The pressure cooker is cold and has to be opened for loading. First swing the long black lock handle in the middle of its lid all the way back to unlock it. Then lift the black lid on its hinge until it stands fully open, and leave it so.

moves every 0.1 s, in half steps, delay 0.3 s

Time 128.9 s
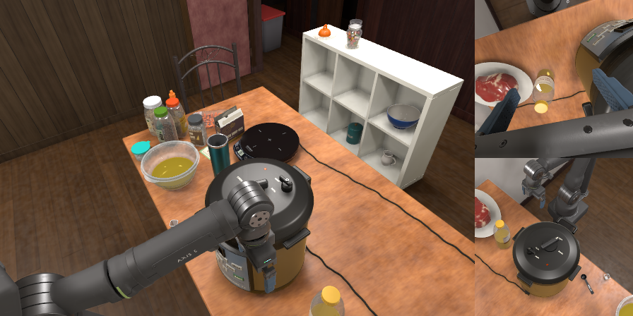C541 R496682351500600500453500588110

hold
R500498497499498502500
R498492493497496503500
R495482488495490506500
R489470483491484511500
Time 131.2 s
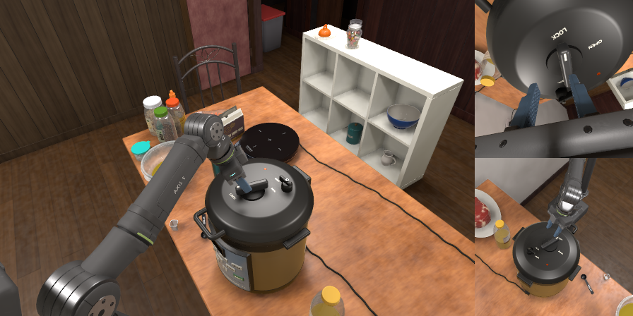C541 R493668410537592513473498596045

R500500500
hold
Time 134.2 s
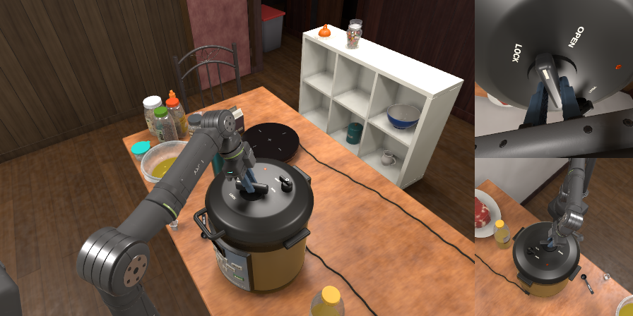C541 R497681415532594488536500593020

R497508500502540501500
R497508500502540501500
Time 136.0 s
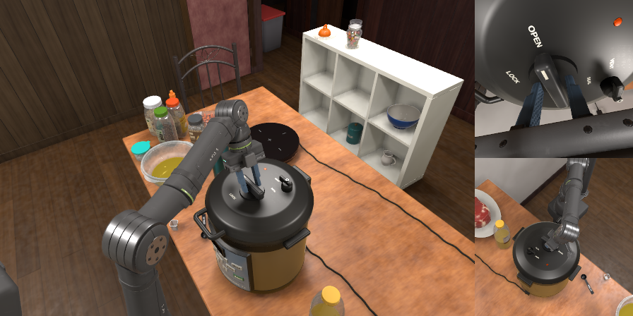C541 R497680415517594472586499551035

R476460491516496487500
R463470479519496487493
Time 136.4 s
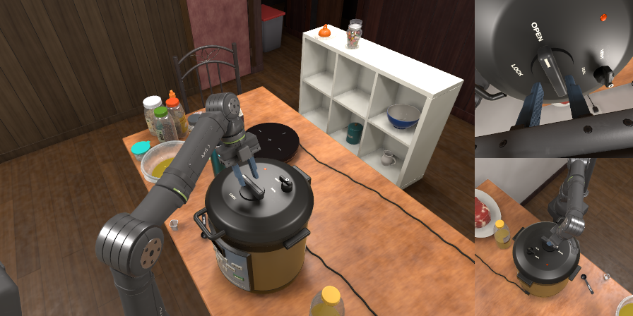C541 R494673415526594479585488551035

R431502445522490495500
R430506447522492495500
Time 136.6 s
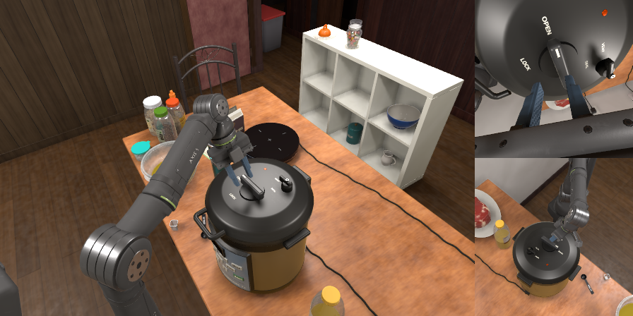C541 R490671412529594485584482551035

R430512447524492496500
R435520450522492495500
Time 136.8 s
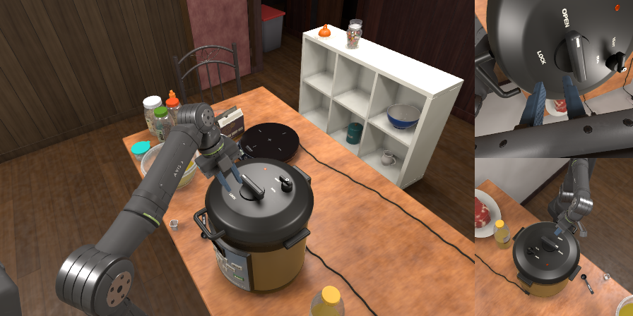C541 R481671405532595496581474553028

R441530456519492495500
R447540464519492495500
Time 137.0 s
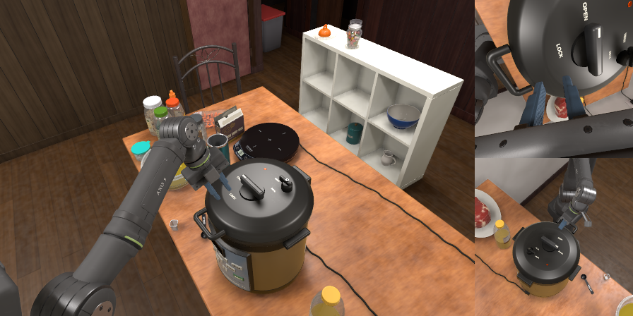C541 R473672399534594506579468552028

R455546470517494496500
R464542478514496496500
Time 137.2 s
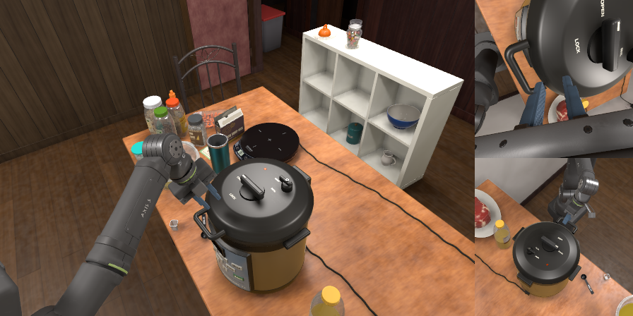C541 R466675394536592514576462552028

R475532487510498498500
R485522490507498498500
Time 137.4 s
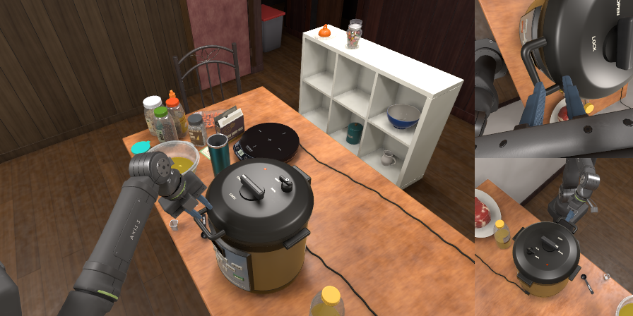C541 R462679391537591520575458551028

R493510496
R497502497500500500500
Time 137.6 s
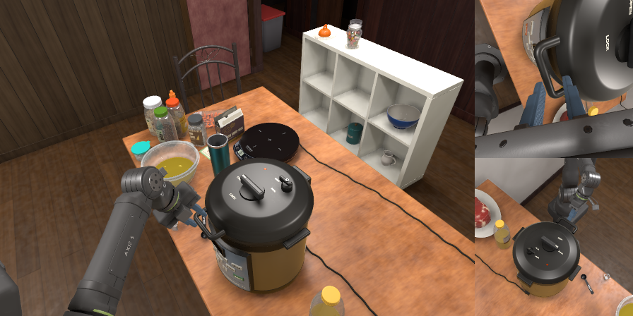C541 R459683389538589525573454550028

hold
hold
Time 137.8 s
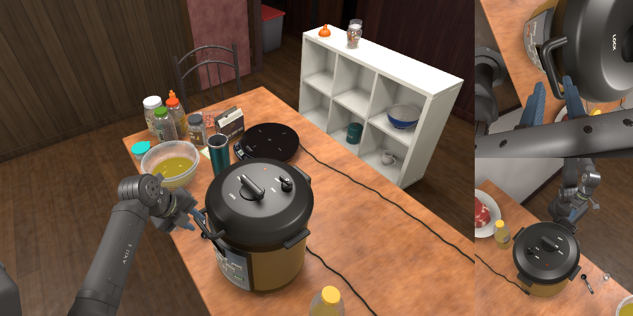C541 R458685388539588527573453550028

R503506503
R505512504
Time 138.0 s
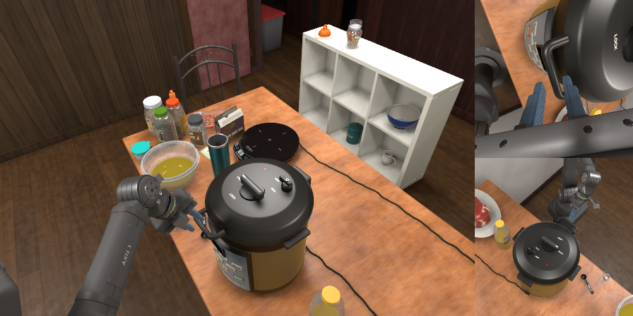C541 R457685389539588527573453550028

R510522506
R514530509
R514536512
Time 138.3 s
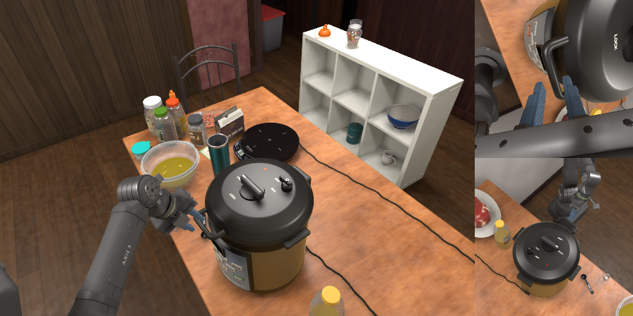C541 R458686389539588527573453550028

R515534510500500500495
R512526507
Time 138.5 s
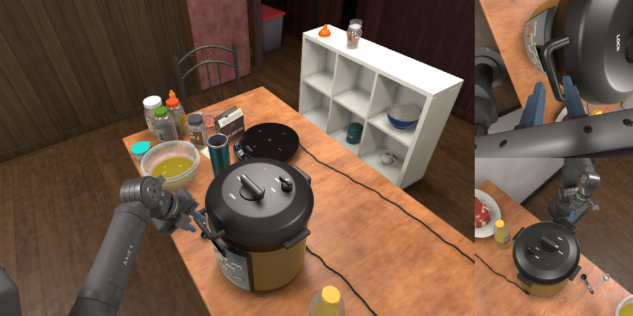C541 R459688389539588527573453550028

R506516505
R503508503500500500495
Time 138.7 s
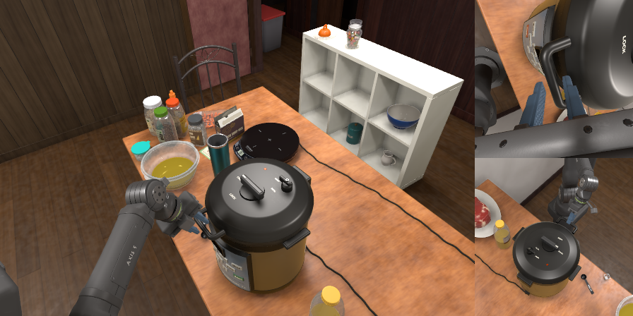C541 R461693391539588527573453550028

hold
R500500500500500500495
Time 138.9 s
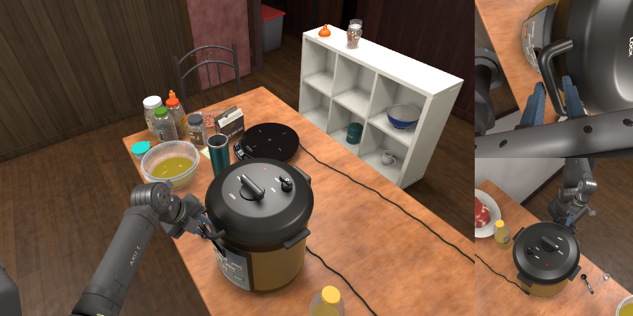C541 R462695392539588527573453550023

hold
R502498501500500500495
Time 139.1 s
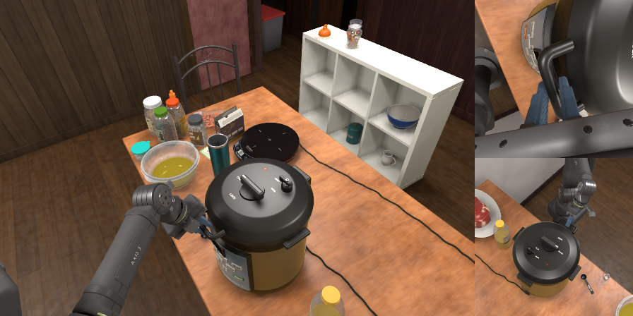C541 R462696392539588527573453550018

hold
hold
